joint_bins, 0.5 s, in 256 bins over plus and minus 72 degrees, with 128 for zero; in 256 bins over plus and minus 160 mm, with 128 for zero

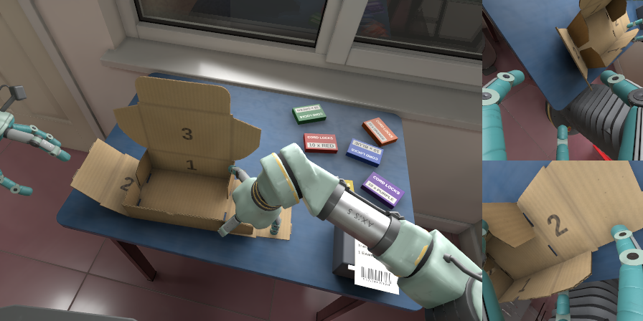R joints 73 55 -75 117 -124 91 14, 463 -199 43, 14 30 -94, -93 -30 -23, 137, tips 0 -105 133, 72 40 147, -36 23 150. L joints 93 56 -94 96 -81 77 -83, 504 210 115, 1 -59 -81, -8 -80 59, 119, tips 0 67 146, 59 -34 147, -58 -34 147. Torso joints 202. Base. Camera 194 -214 620, 58 4 -81, 10 -99 2

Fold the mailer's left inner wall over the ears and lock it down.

128 128 128 128 128 128 128 219 128 128 128 128 128 128 128 128 128 117 127 132 124 137 121 122 151 128 117 128 113 137 128 142 136 128 128 128 128 128
